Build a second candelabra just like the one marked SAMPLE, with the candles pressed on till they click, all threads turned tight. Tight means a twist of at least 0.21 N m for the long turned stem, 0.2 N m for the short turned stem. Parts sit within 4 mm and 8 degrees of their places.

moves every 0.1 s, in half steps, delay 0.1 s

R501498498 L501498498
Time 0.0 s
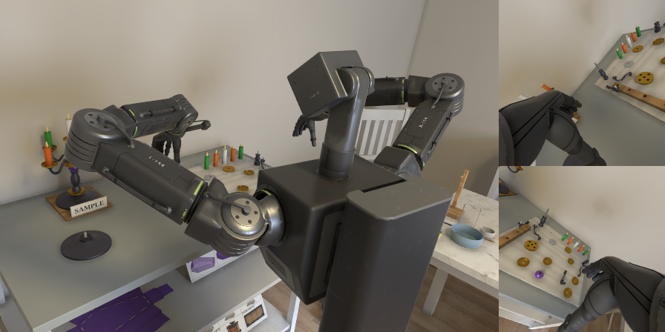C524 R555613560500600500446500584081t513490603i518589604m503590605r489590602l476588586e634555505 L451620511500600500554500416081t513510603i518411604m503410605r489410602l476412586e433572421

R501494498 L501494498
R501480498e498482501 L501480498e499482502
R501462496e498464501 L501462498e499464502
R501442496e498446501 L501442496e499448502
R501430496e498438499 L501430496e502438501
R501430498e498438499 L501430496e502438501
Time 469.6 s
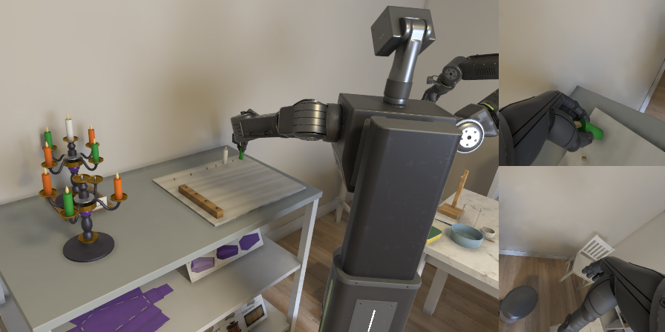C524 R677592611500600500501500600081t513490603i518589604m503590605r489590602l476588586e713534523 L504668662500600500541500409013t513475604i520450605m505449605r492466554l482467549e505609566

L500458494r500500498
L494434478r500500498l500500498
L487418457500498500500
L472412428r500500498l500500498
L458414404501498498500
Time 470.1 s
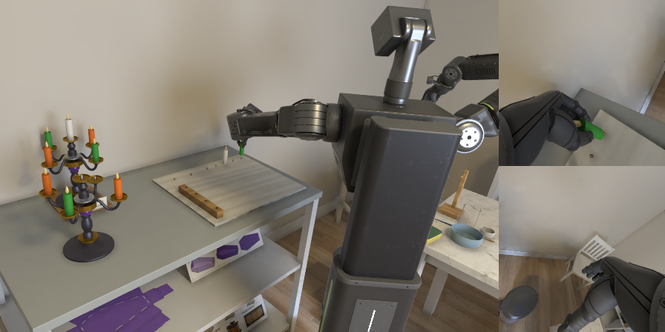C524 R677592611500600500500500600081t513490603i518589604m503590605r489590602l476588586e713534522 L504660659499600500541500409012t513474604i521450605m504449605r492466551l482467546e500606563

L444422385500498500500
L436432375r500499498l500499498e408448388
L431438372498498499500
L430446369498498499500
L428450369498496499500
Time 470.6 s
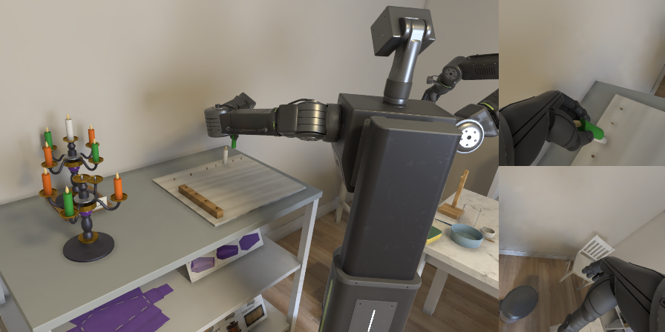C524 R677592611500600500500500600081t513490603i518589604m503590605r489590602l476588586e713534522 L493646639499600501543502410012t513474604i521450605m504449605r492465548l482466544e482598544

L426452368t501483494r500499499l500499499
L424456368
L422458367498498499500
L422460367498496499500
L420462366
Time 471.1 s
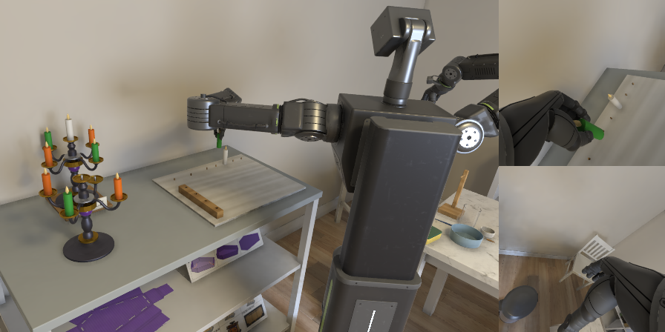C524 R677592611500600500500500600081t513490603i518589604m503590605r489590602l476588586e713534523 L479637614499600501544501410012t513474604i521450605m504449605r492464547l482465543e472584519

L420464368
L420466368500496500500e522418382
L417466370e530426388
L417470370500496500500e536440392
L417470370
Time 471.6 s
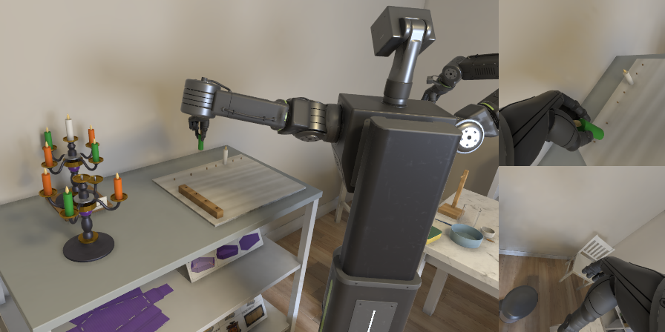C524 R677592611500600500500500600081t513490603i518589604m503590605r489590602l476588586e713534523 L463631589499600501546501411012t512474604i521450605m504449605r492464547l482465543e474567495

L415472371500496500500i497510496
L415474371
L412476373500496500500
L412478373500496500500
L410478372
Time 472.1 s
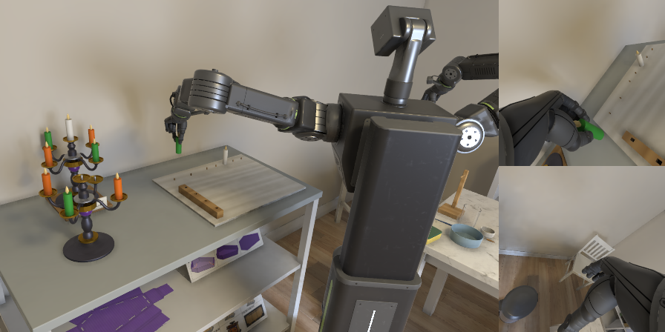C524 R677592611500600500500500600081t513490603i518589604m503590605r489590602l476588586e713534523 L448626567499600501548501412012t512474604i519450605m504449605r492464547l482465543e482559477

L410480374500496500500
L408482374
L407486375
L407488377499498502500
L404490379
